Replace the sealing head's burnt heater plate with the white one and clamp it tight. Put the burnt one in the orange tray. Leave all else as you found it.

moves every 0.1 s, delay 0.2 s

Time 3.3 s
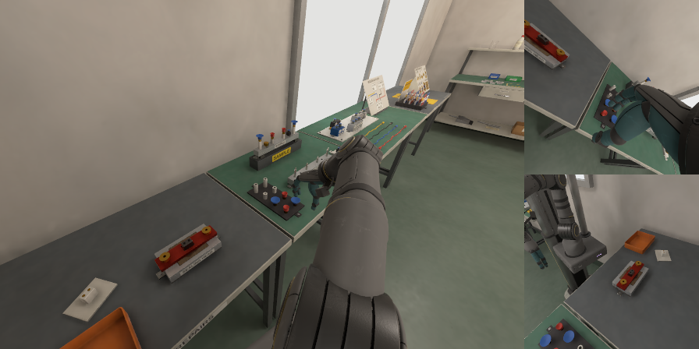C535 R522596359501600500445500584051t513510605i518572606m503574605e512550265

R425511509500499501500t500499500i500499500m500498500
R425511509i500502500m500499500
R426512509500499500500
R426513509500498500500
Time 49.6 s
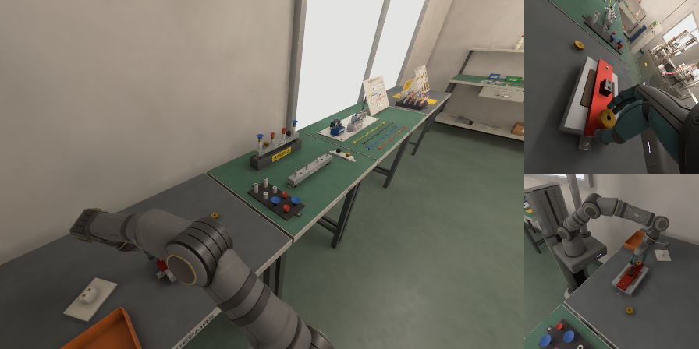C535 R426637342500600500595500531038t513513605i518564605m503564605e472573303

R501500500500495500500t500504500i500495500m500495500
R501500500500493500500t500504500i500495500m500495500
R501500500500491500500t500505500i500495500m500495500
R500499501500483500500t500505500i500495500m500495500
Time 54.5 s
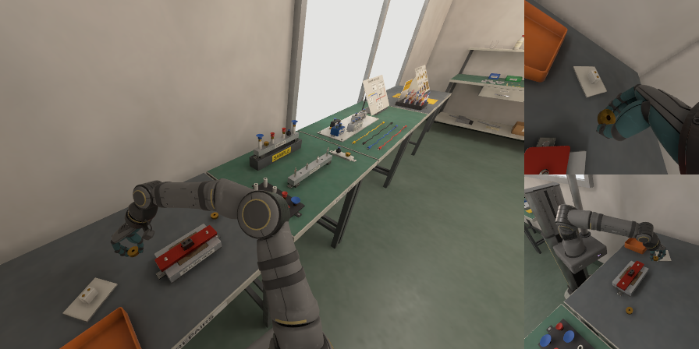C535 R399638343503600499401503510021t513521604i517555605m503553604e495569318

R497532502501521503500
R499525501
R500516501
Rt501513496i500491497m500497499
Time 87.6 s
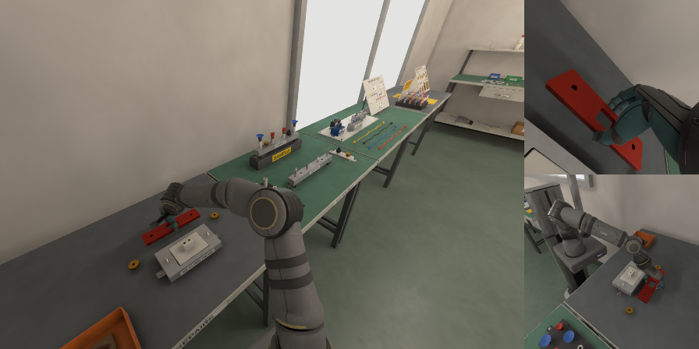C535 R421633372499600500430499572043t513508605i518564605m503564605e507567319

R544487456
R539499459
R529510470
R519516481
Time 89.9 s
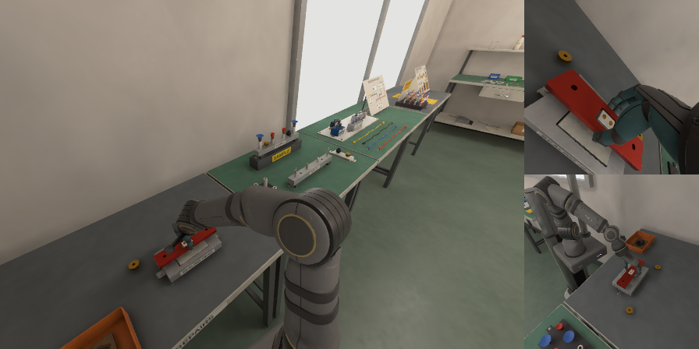C535 R437638355502600502430500571043t513508605i518564605m503564605e515554300

hold
hold
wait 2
R500499500
hold
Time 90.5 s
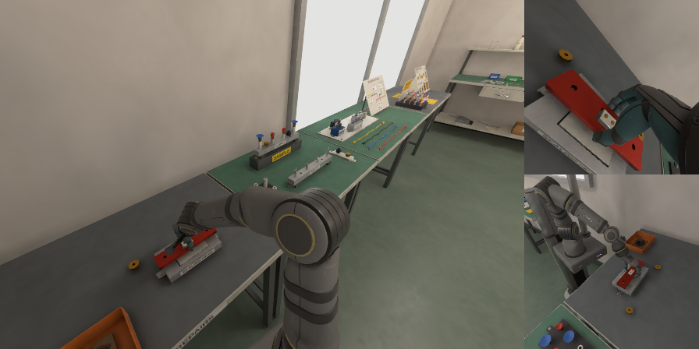C535 R437638355502600502430500571043t513508605i518564605m503564605e515554300

hold
R500503500
R500506500
R500509500
R500509501
R500507500
hold
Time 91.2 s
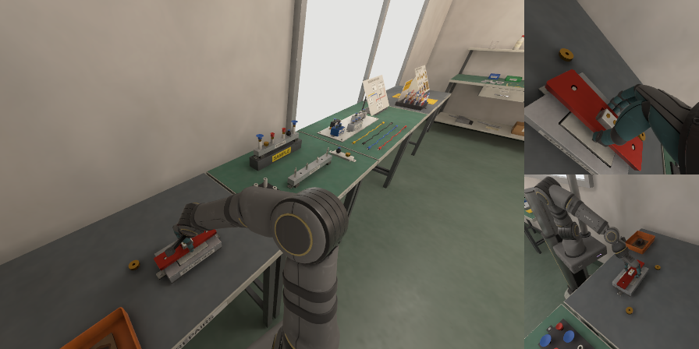C535 R437640355502600502430500571043t513508605i518564605m503564605e514555301

hold
hold
hold
Rt500509499i499494499m501497499
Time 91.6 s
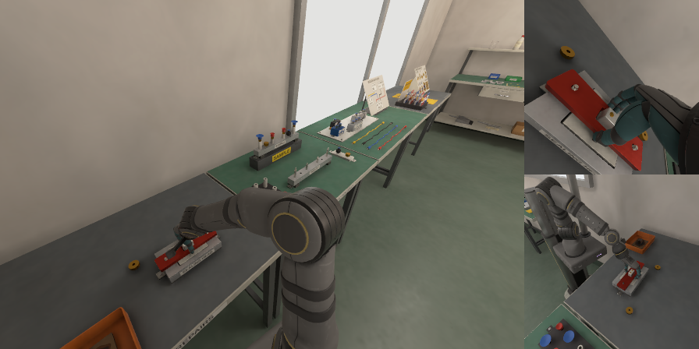C535 R437642355502600502430500571045t513507604i518564605m503564605e514555301

Rt501500500i500499500m500499500
Rt500499500i500501500m500501500
Rt500499500i500502500m500502500
Rt500499500i500503500m500503500
R500501501t500498500i500504500m500503500
Rt500494500i500511500m500510500
Rt500496500i500512500m500511500
Rt500499500i500511500m500511500
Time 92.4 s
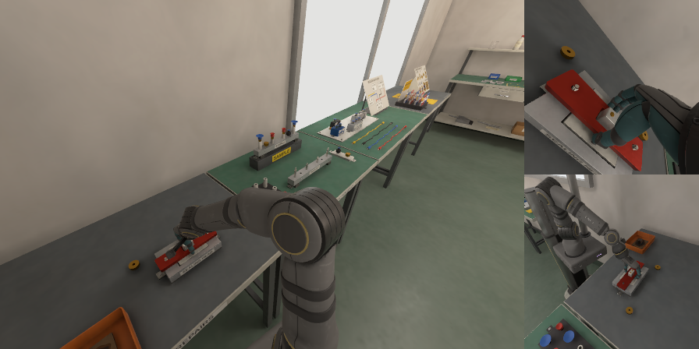C535 R437642355502600502430500571050t513505605i518567605m503567605e513555301

Rt500502500i500507499m500507499
Ri500499500
Ri500496500m501500500
Rt500502500m500496501
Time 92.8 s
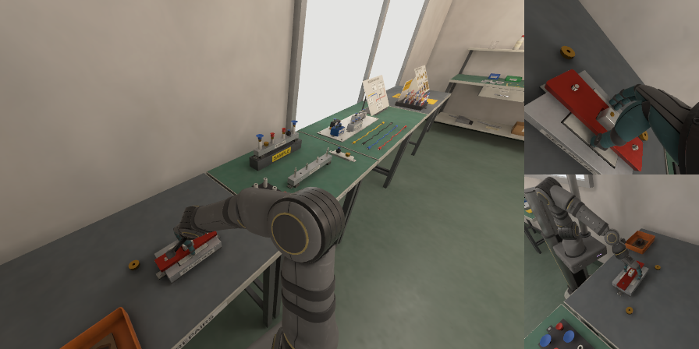C535 R437642355502600502430500571064t513502605i518579605m503579605e513555301

Rt500503500m500499501
Rt500509500i500495500m500497500
Rt501515499i500490500m500494499
Rt500499500i500501500m500496500
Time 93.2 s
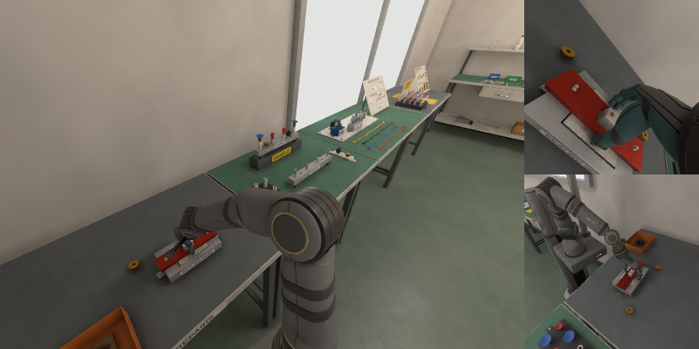C535 R437642355502600502430500571058t513505604i518574605m504578605e513555301

Rt500496500i500502500m500499500
Rt500494500i500504500
R500495501i500504500
R500484501t500499500
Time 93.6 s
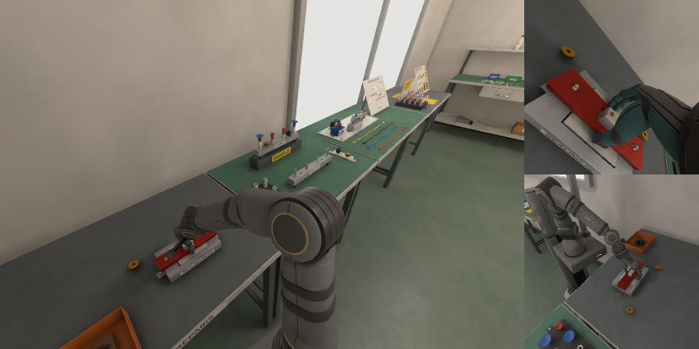C535 R437642355502600502430500571057t513505604i518573605m504574605e513555301

R502472507500499500500
R506463518499496500500t500501500i500499500e523505508
R511464535499492501500e531514525
R516474551499489501500e535526543
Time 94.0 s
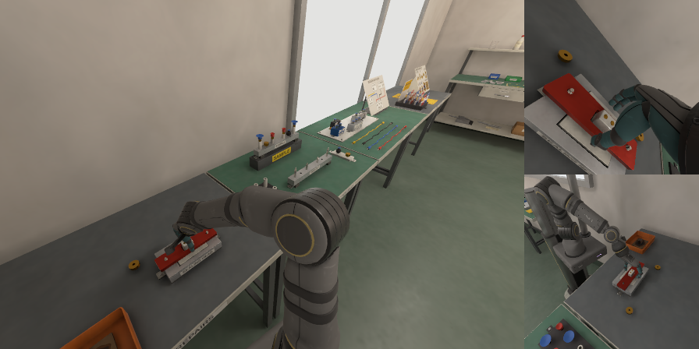C535 R438635357502600502429500571060t513503604i518576605m504575605e516554301

R521486564499486501500
R523497570499485501500
R523507570499484501500
R522517567499485501500
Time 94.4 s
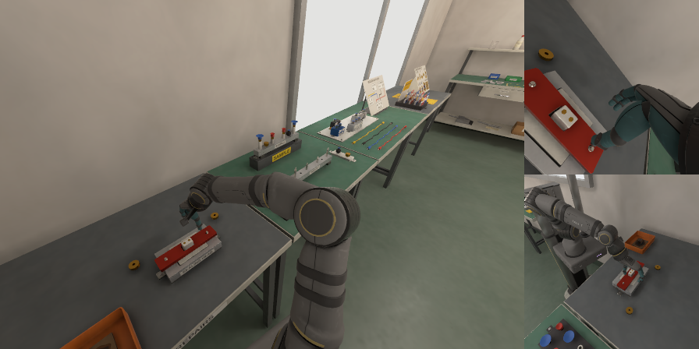C535 R443629373501600501421500561059t513504604i518575605m504575605e527564315

R519526557500486500500
R515534543500489500500
R509536528500491500500
R505533515
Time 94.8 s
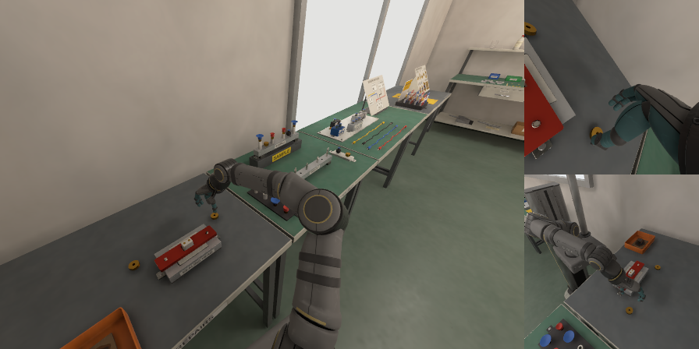C535 R449635392500600499412500548059t513504604i518575605m504575605e530580328

R502525506
R501514502
hold
hold
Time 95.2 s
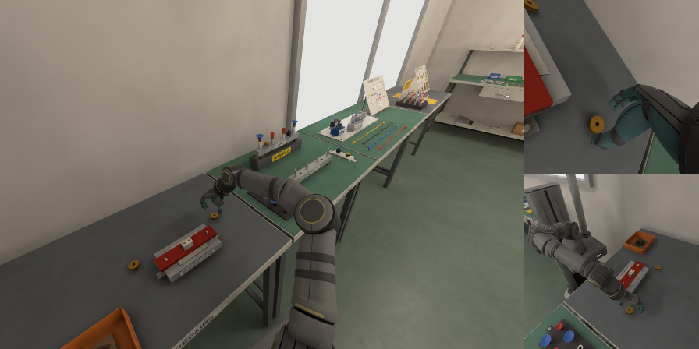C535 R450644396500600499410501544059t513504604i518575605m504575605e529586332

hold
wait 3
R500508500t500505500i500495500m500495500
R501515500
R501520500t500505500i500495500m500495500
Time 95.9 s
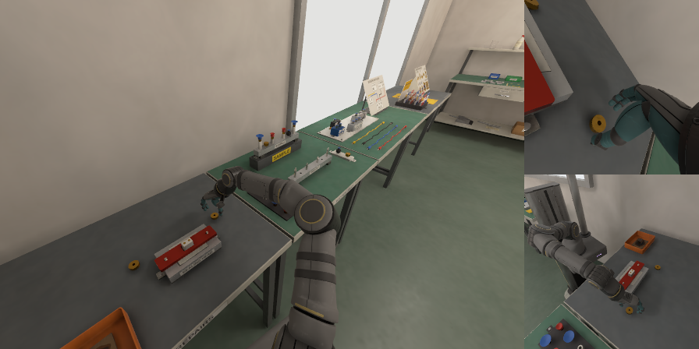C535 R450644396500600500410500544057t513505604i518574605m504574605e530586332

R501519500t500505500i500495500m500495500
R500514500t500505500i500495500m500495500
Rt500504500i500495500m500495500
Rt500504500i500495500m500495500
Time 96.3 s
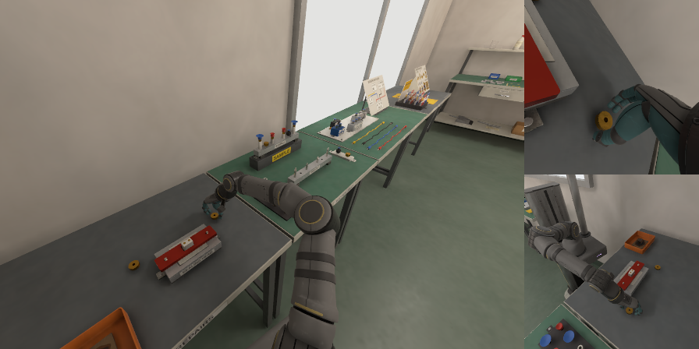C535 R451651396500600499410500544042t513512604i518566605m504566605e530588333

R500500500t500504500i500495500m500495500
Rt500504500i500495500m500496500
Rt500504500i500495500m500496500
Rt500504500i500495500m500496500
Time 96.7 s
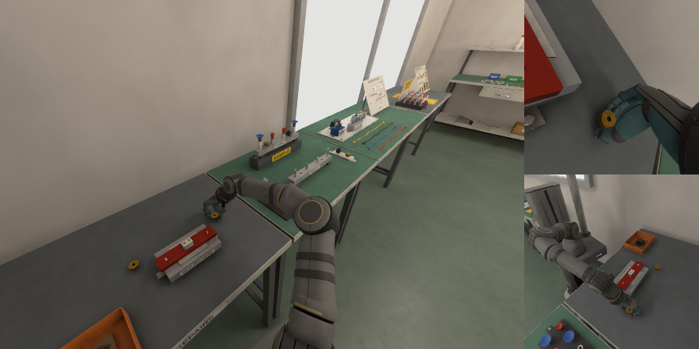C535 R451651396500600499410500544032t513516604i518560605m504561605e530589333

Rt500504500i500495500m500496500
Rt500504500i500495500m500496500
Rt499500500i500499500m500496500
Rt500499500m500495500
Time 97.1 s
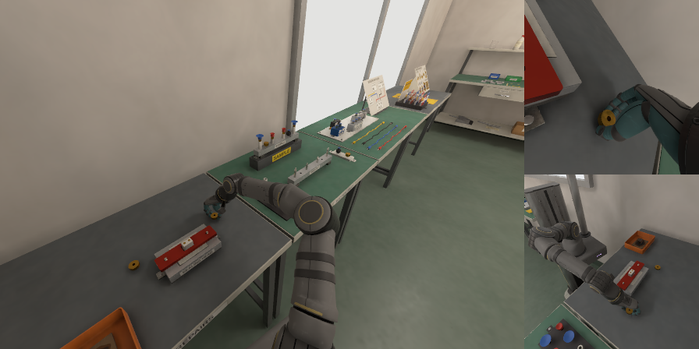C535 R451651396500600499410500544025t513518605i518556606m504556605e530588333

Rt500504499i500497499m499500500
Rt501511498i500494498m500500499
hold
Rt501511498i499494499m500498499
Ri499493498
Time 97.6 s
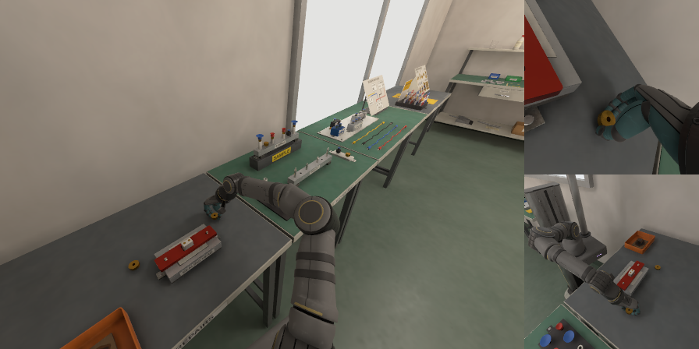C535 R451651396500600499410500544024t513520604i518555605m503556605e530588333

Ri499492498m500497499
hold
Rt500511498
Ri500492498
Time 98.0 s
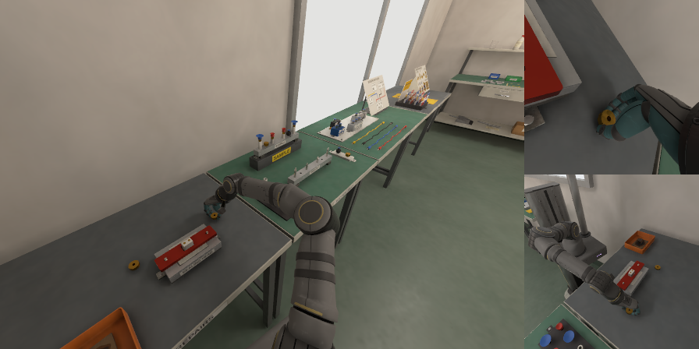C535 R451651396500600499410500544023t513520604i517555605m503555605e530588333

R500498500501499500500
R500490500501494500500i500491498
R500480500500487500500t501512497e503510503
R500466497500471500500t502512497
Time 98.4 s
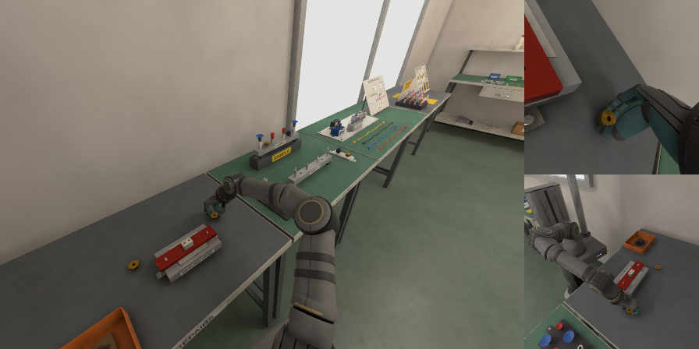C535 R450650396500600500409500541023t512520605i518555605m503555605e530588333

R501456492500456500500m500497499
R501453483500442500500t502514497i499490497m500496499
R501456473500435500500
R501465463499430501500
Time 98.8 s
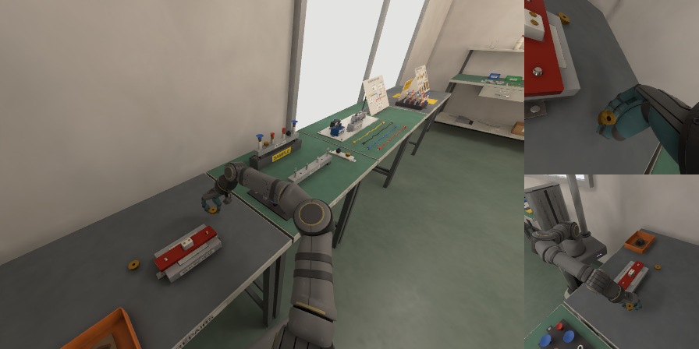C535 R451639394501600501400501506023t513520605i518555606m503555605e527594336

R502474456499429501500
R502484451499431500500
R502492449499435500500e469504500
R502501453499444500500e482505500
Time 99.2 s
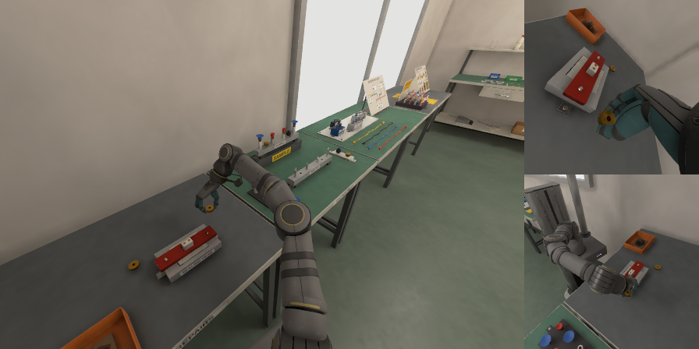C535 R451630382500600501422500437022t513520605i518555606m503555605e514596338

R502509460499455499500e492506500
R502515472499470499500
R501517483
R501513492
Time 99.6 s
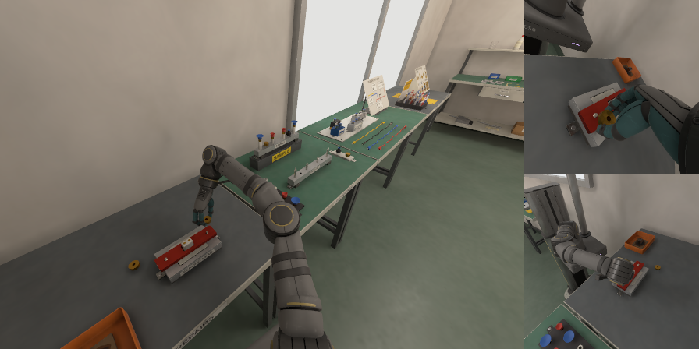C535 R452631369500600500465500406022t513520605i518555606m503555605e510598338

R501508497500498500500
R500503499
hold
hold
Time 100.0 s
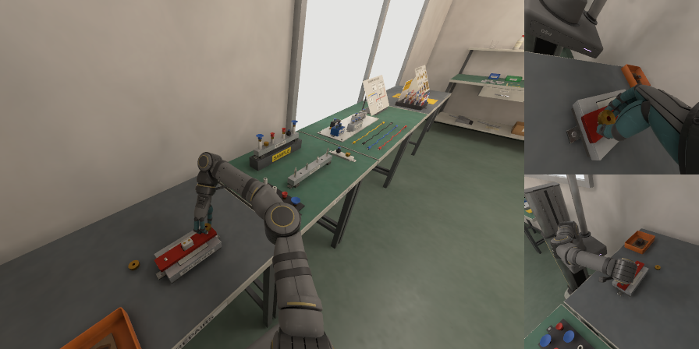C535 R452635367500600500471500404022t513520605i518555606m503555605e511599338

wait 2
R500501499t501515495i499488496
R500504499t501516495
R500506499
R500507500500502500500
R500505500500508500500
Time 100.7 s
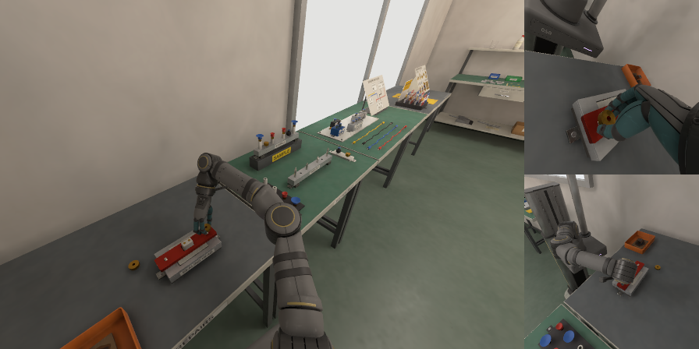C535 R451636367500600500471500404022t512521604i517555605m503555605e511599338

R500503500500518500500
R501501500500533500500
R501500500500548500500e554492493
R501500500500560500500
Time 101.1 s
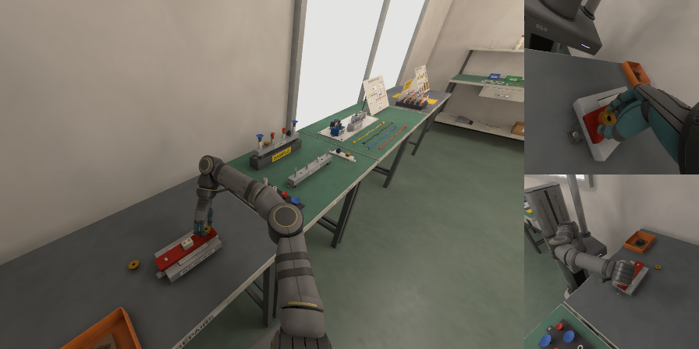C535 R451637367500600500461500408022t512521604i517555605m503555605e516599339

R500500500500567501500
R500500500500569501500
R500500500500570501500e545458464
R500500501499571501500
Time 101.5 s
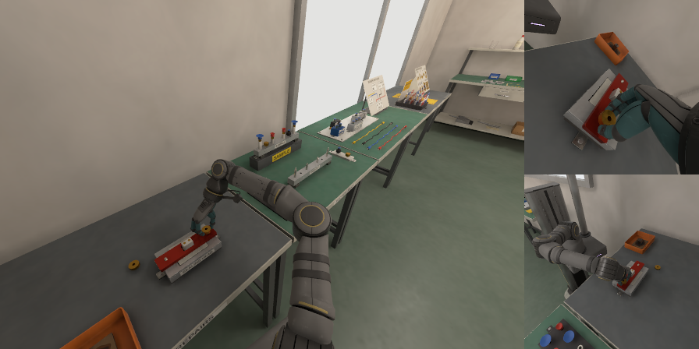C535 R451637367501600501415501447022t511521604i517555605m503555605e535592333

R500500501499571501500
R500501501500571501500
R500502500500571501500
R501502500500570500500
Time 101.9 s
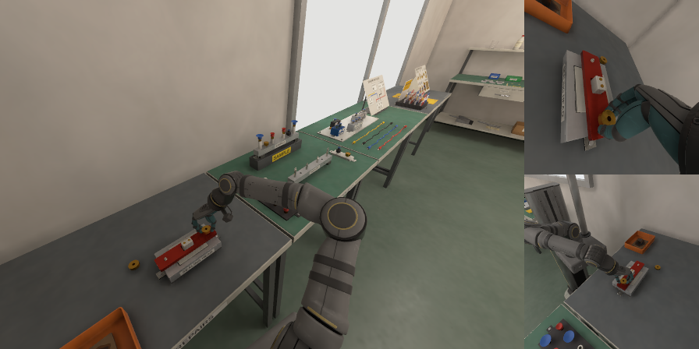C535 R451637367501600500402501520022t512521604i517555605m503555605e539573319

R501501501501567501500t504515496m501495498
R501496501501550501500
R501493501502530501500
R501493501
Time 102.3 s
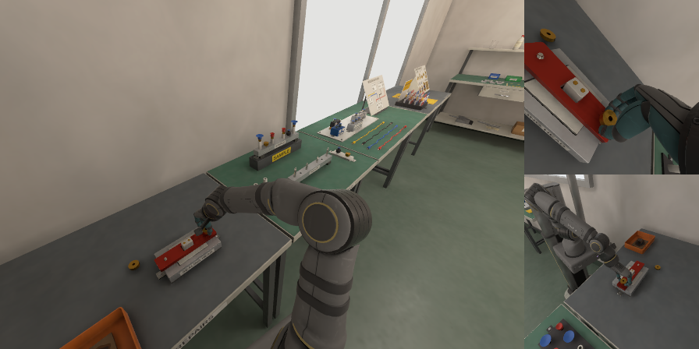C535 R451638367501600498440502580022t511521604i517556605m503556605e517554299

hold
hold
hold
Rt502512497i500489497m500496499
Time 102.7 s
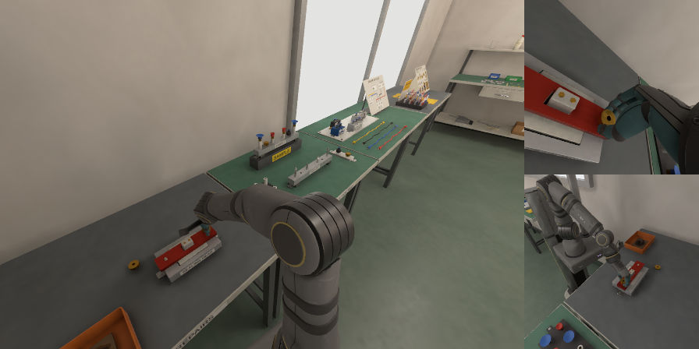C535 R451637367500600500456500590022t513521604i517556605m504555605e514553295

Rt501505499i500496499m500499499
Rt500499500i500501500m500501500
Rt500499500
Rt500499500i500502500m500502500
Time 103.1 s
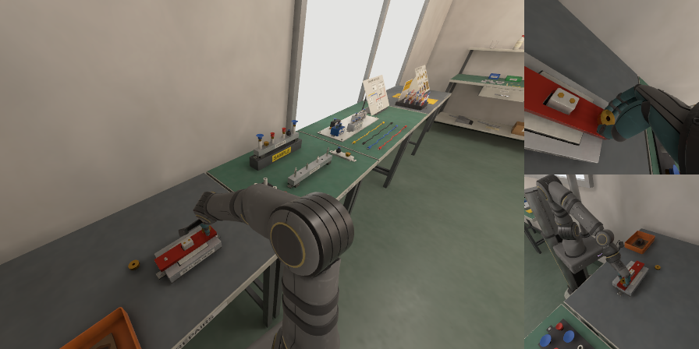C535 R451636367500600500456500590024t513520604i518557606m504556605e514552295

Rt500498500i500502500m500503500
Rt500495500i500506500m500506500
Rt500490500i500511500m500511500
Ri500511500m500511500
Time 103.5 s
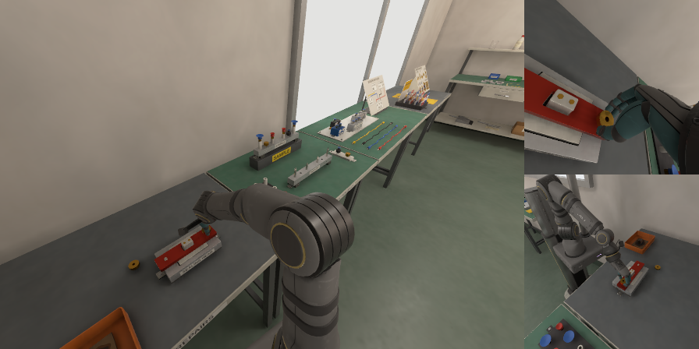C535 R451636367500600500456500590030t512517604i518560606m503560605e513552295

hold
hold
hold
hold
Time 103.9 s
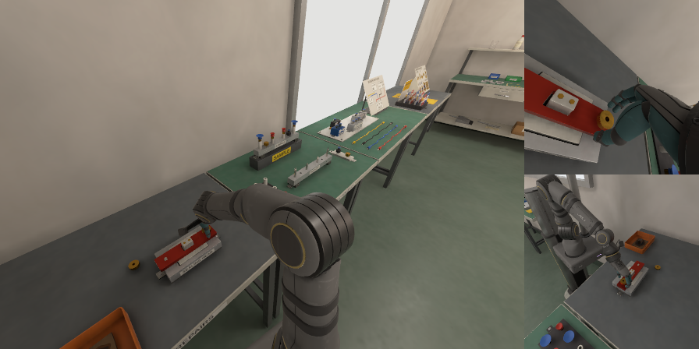C535 R451636367500600500456500590050t512509604i518571606m503571605e513552295

hold
R499502506
R496505512
R490505513
R485504511
R484502510
R484500513
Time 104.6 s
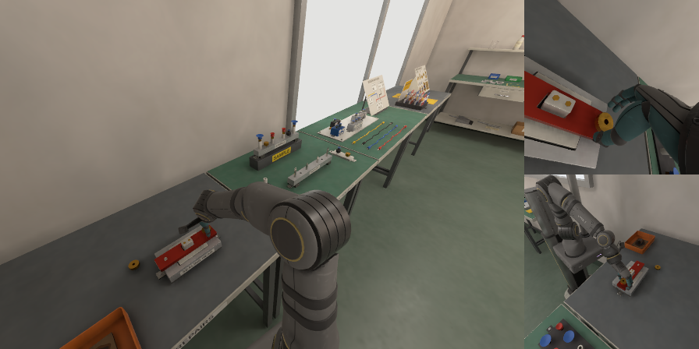C535 R449637370500600500456500590051t512507604i518571606m503571605e513554300

R488500517t502506500
R493500520t501509500
R501501520t498510500
R508501518t495510500
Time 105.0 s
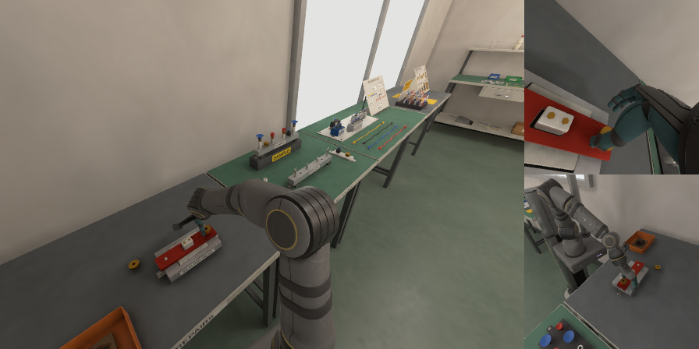C535 R444637374500600500456501590056t517502604i518571606m503571605e512557305

R514501513t493508500
R518501507t491504500e510499500
R518501500t491500500
R517500493t492496500
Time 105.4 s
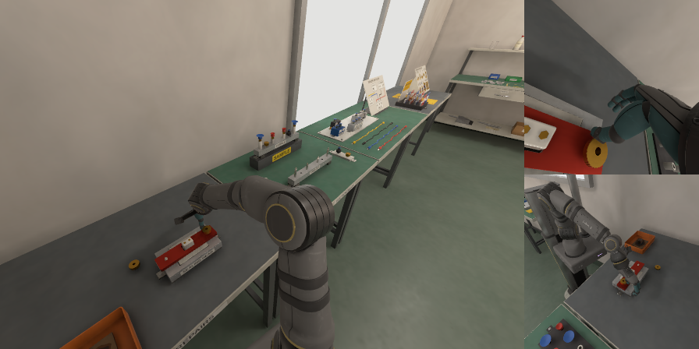C535 R446637378500600500456500590044t517515604i518571606m503571605e513558307

R513500487t494493500
R508500483t497491500
R501501482t500489501
R495501484t503489501
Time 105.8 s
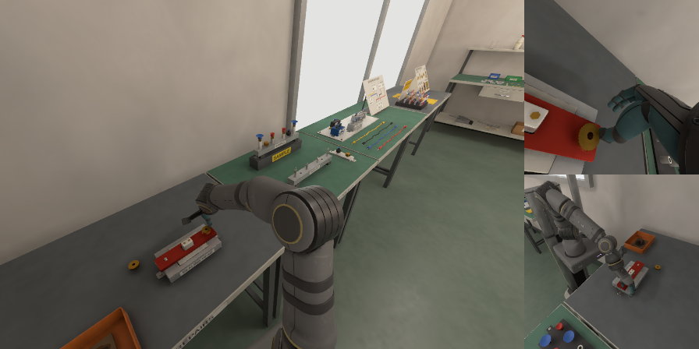C535 R451637375500600500456500590043t507515604i518571606m503571605e515556303

R489501488t505491500
R485500494t507494500
R483500501t508498500
R484499507500501501500t509502501
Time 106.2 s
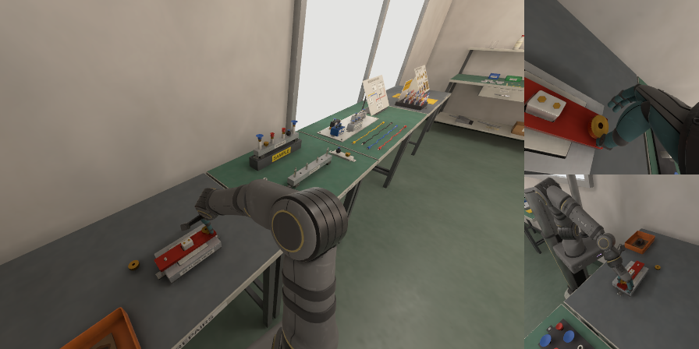C535 R449638371500600500456500590055t506504604i518571606m503571605e513555301

R487499513t508505501
R492500518t505509501
R500501519t501511500
R507500518t498513500
